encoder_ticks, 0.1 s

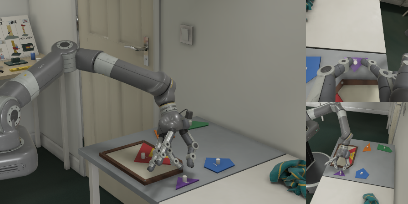R joints -47 73 -81 102 34 58 108, 626 -200 74, 5 -59 -80, -96 -24 12, 21, tips 0 -23 176, 30 124 158, 0 21 178, -30 118 163. Torso joints 652. Camera -61 -1603 812, 36 88 -32, 93 -38 0
1514,2880,1123,3204,2435,2706,3278,21,0,-23,176,30,124,158,0,21,178,-30,118,163,652

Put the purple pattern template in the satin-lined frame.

1518,2897,1141,3208,2459,2686,3285,20,0,-23,176,30,125,157,0,21,179,-30,125,157,652
